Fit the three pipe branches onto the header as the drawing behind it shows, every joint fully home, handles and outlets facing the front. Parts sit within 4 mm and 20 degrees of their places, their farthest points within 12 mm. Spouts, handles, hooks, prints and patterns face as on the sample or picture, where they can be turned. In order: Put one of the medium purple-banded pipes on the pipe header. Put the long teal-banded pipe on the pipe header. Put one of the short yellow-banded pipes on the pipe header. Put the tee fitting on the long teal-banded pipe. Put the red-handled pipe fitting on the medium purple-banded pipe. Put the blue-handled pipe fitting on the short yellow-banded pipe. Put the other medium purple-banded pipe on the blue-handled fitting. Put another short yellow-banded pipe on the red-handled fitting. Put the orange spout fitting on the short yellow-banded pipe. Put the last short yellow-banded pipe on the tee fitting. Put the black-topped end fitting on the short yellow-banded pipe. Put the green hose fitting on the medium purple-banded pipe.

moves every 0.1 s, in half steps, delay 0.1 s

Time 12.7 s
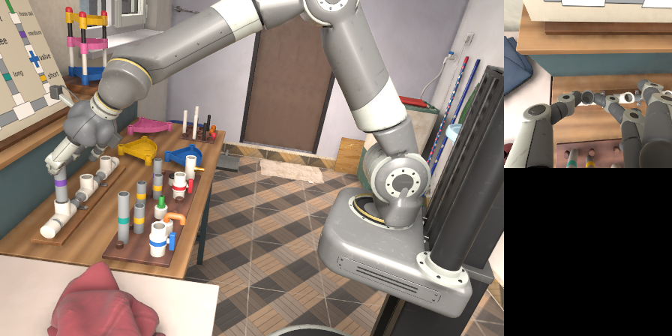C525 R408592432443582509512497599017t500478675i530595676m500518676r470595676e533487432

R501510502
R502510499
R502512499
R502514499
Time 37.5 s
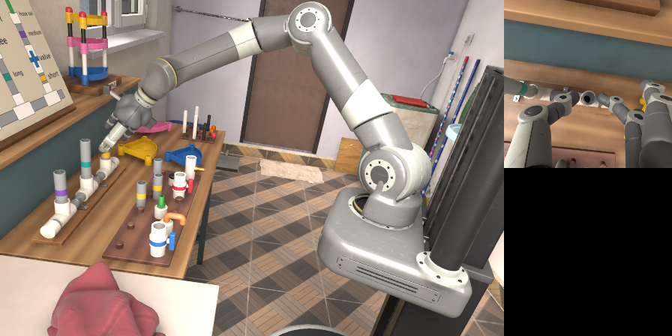C525 R410604496443582501494495600036t500470675i530603673m500530678r470603673e538505482

R559468509500504500500i500512491r500512491e553460500
R579480515500508500500i500508493r500508493
R593498522499510498500i500505496r500505496
R598508524497512499500
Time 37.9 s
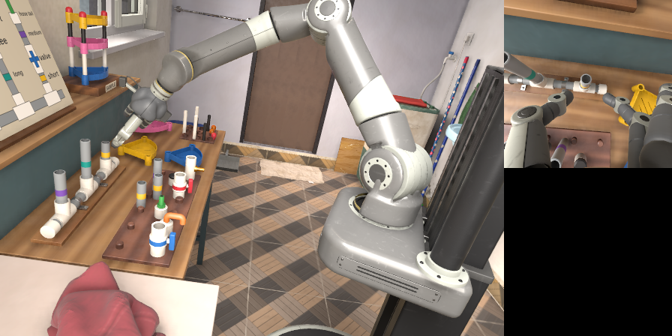C525 R423598498442582503498495600053t500461676i530623659m500537678r470623659e549496480

R598510524498514501500i500504496r500504496
R597512524500514500500i500502498r500502498
R596512523499514498500
R597512524499512498500i500503497r500503497
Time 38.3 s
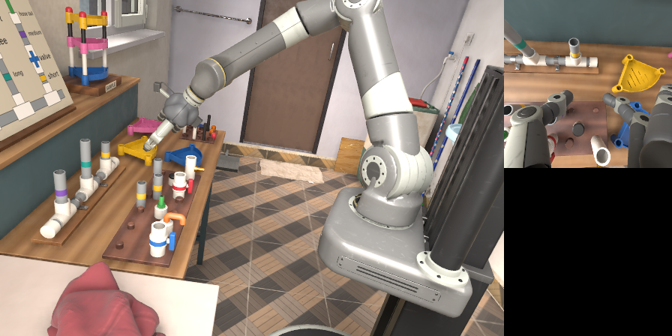C525 R445600503443581509509495600053t500461676i530623659m500538678r470623659e563487477

R595512525499512498500
R584514521499510498500
R567518518499508498500
R543522512
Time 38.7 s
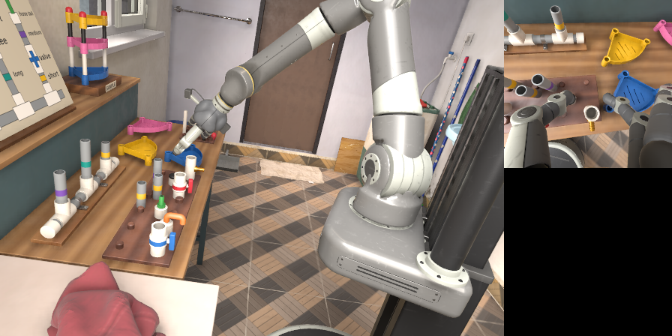C525 R465602509444582514518496598054t500461676i530622659m500538678r470622659e575482473

R520522506500502500500
R506514499
hold
R500500500
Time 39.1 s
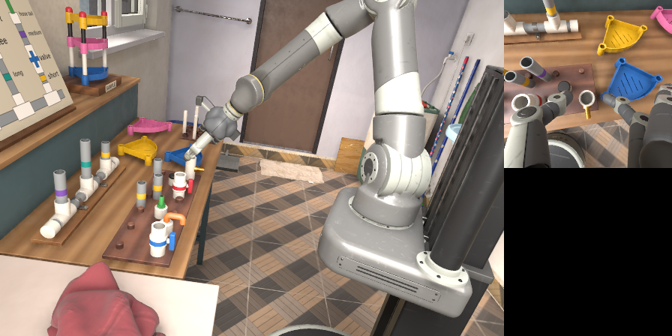C525 R472606510444582515520496598054t500461676i530622659m500538678r470622659e577482474

hold
R500502500t500504500i500502498m500496500r500502498
R500508500
R500518500t500504500m500495500
R500524500t500504500i500503497m500496500r500503497
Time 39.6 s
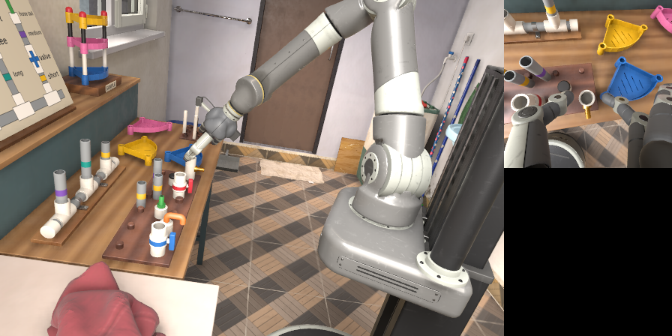C525 R472607510444582515520496598049t500463676i530622660m500535678r470622660e576482475

R501522502t500504500m500496500
R500518500t500504500m500496500
R500514500t500504500m500496500
R500508500t500504500m500496500
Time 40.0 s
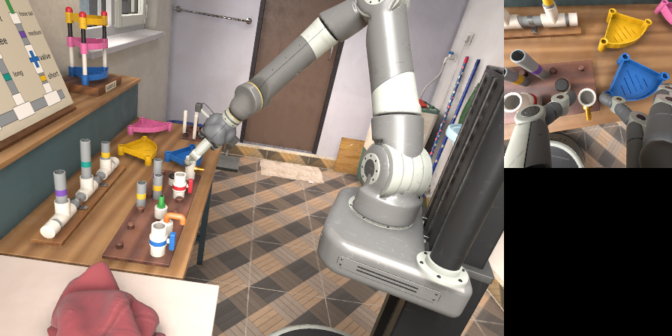C525 R472612510444582515520496598040t500467676i530621661m500530678r470621661e574484477

Rt500504500m500496500
R500502500t500504500m500496500
Rt500504500m500496500
R500500500t500499500m500500501
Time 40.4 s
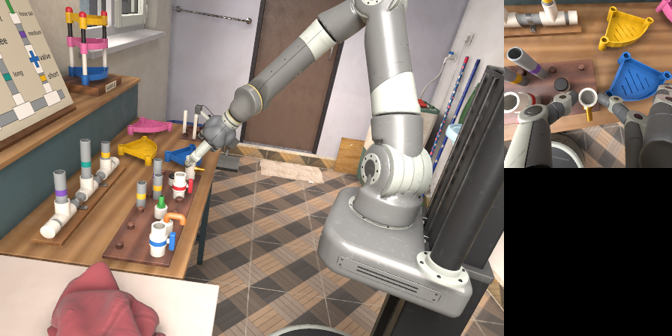C525 R472613510444582515520496598032t500471675i530621661m500526678r470621661e573484477

Rt500509497i500502498m500485495r500502498
Rt500519493i500499501m500470487r500499501
R500498500t500528488i500495504m500460479r500495504
R500486500i500493505r500493505
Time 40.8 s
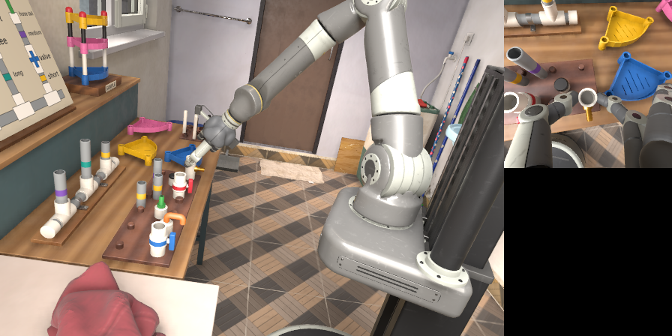C525 R472613510445582515520496598027t500473675i530620661m500523678r470620661e573484477

R500470500t500527489i500492506m500461480r500492506
R498450496i500492505r500492505
R492434493i500492505r500492505
R477426478e523480468
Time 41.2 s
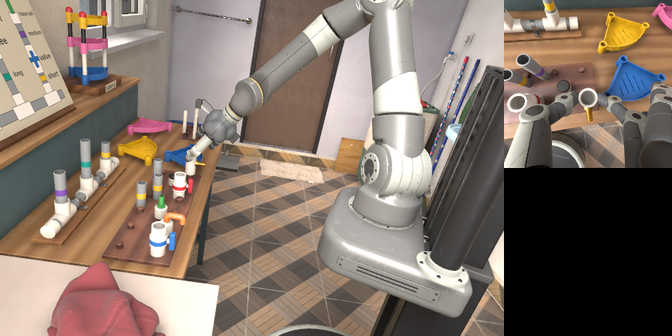C525 R471607510444582515520496598025t500474675i530611668m500523677r470611668e576482474

R461428463i500493504r500493504e507482462
R448440449e485482456
R437452438i500495503r500495503e469486457
R436462437i500496502r500496502e465490461
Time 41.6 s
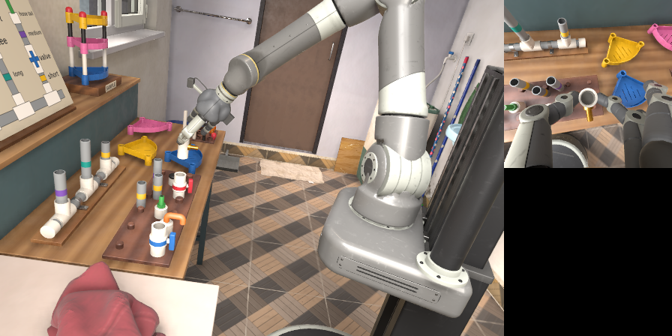C525 R465593504445582515520496598025t500474675i530603673m500523677r470603673e577477465

R436462437500498500500e466494465
R436462437
R436464437i500498501r500498501
R435464435
